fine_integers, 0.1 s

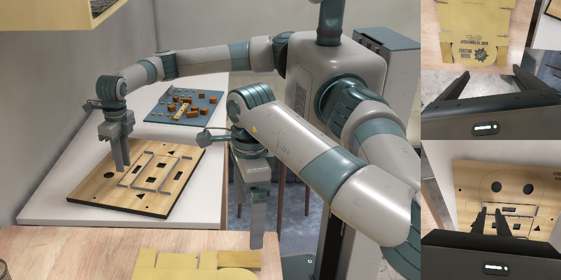R 639 -95 77, 1 0 -100, -50 -87 0, 26. L 355 366 207, 0 -1 -100, 0 -100 1, 128. Base. Camera 516 980 761, -12 -86 -50, -99 16 -3
63885,-9530,7660,-30350,8109,-103,2552,35467,36613,20661,31362,27,-6,12800,0,0,0

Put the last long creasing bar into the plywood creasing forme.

62309,-15824,8174,-29724,10211,-92,2552,35475,36515,20685,31371,26,-7,12800,-11,1,4
